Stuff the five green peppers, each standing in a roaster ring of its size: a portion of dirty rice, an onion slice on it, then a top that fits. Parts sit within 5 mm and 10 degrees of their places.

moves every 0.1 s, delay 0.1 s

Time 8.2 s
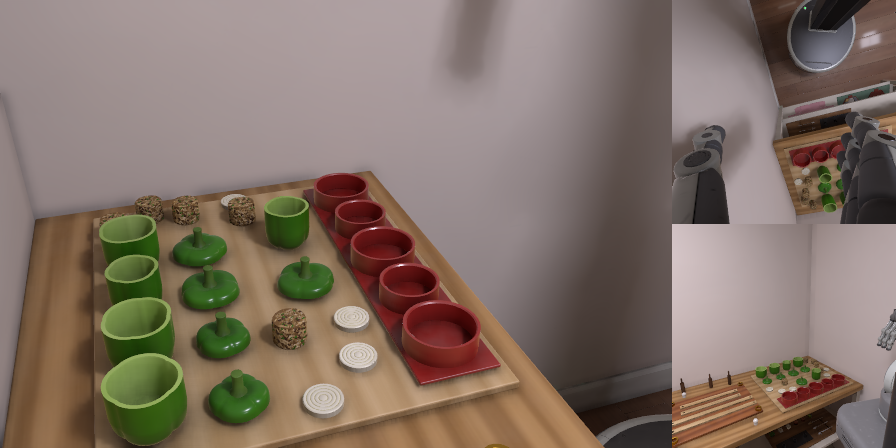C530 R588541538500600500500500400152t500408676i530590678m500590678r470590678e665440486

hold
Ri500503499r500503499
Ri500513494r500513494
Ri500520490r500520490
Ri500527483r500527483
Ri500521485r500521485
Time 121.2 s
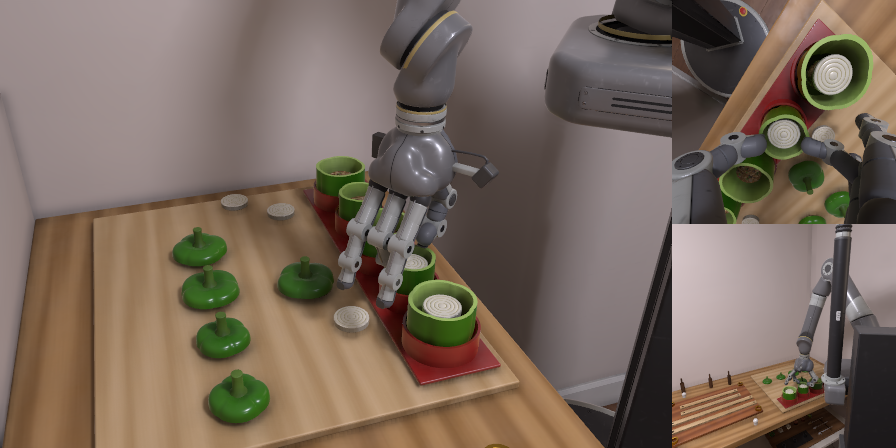C530 R525619438499600498437498422042t500466658i530601674m500532661r470600673e548457466

Ri500515490r500518488
Ri500512491r500514490
Ri500510492r500510492
Ri500507494r500506495
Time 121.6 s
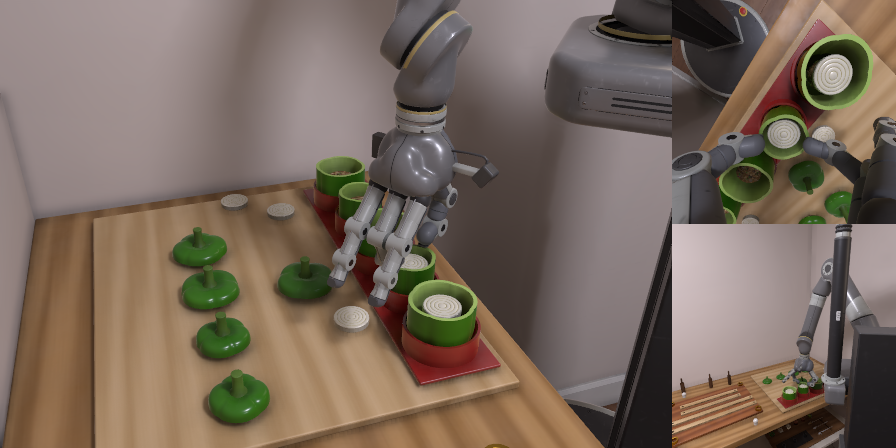C530 R525619438499600498437498422045t500465658i530618662m500533661r470620661e548457466

Ri500504496
Ri500502498
Rr500501499
hold
R499499500
R496493498500499500500
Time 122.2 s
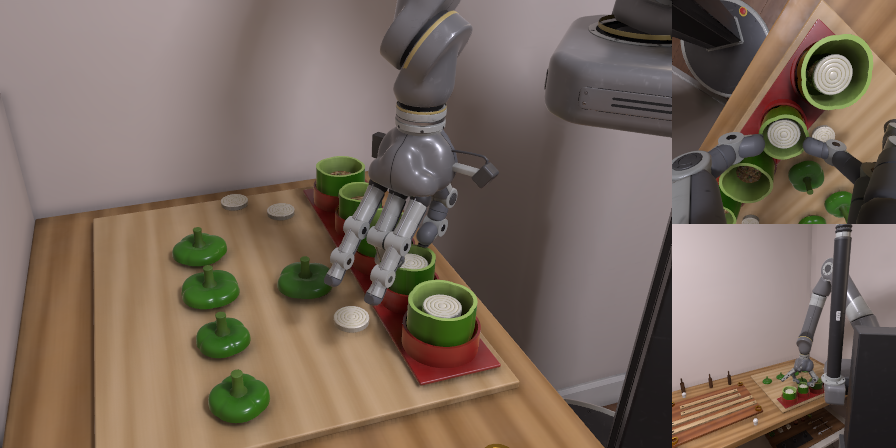C530 R525619438499600498437498422045t500465658i530625657m500533661r470624657e548457466

R490488495500496500500
R479490489500490500500
R468496483500485500500
R464508480500482499500
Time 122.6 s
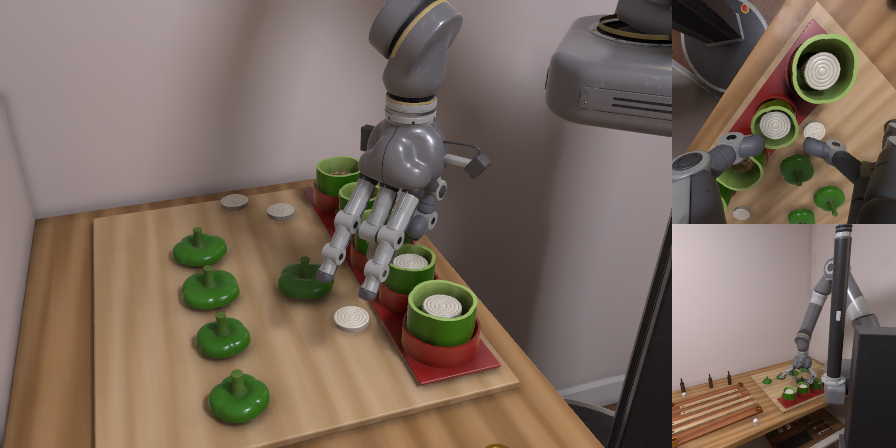C530 R520615435498600498444498418045t500465658i530625657m500533661r470624657e547457470

R467518481500482500500
R478526488500482500500
R489530494500483501500
R495526497499486501500
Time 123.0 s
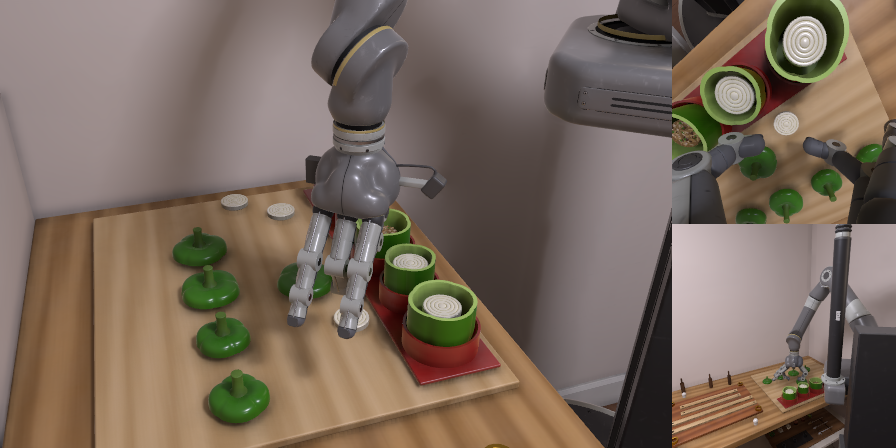C530 R506622428500600499468499405045t500465658i530625657m500534661r470625657e535468470

R499517499499490501500
R500508501500495501500
hold
hold
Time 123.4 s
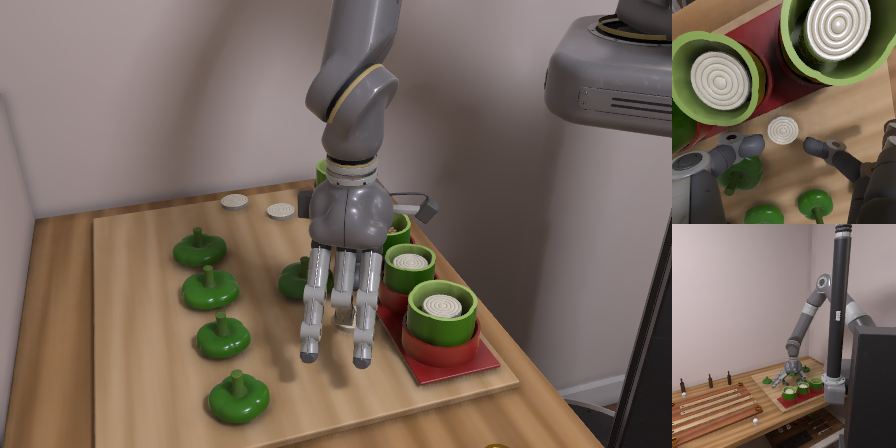C530 R505631427500600498484498401045t500465658i530625657m500534661r470625657e530474467

hold
hold
hold
hold
R501508500
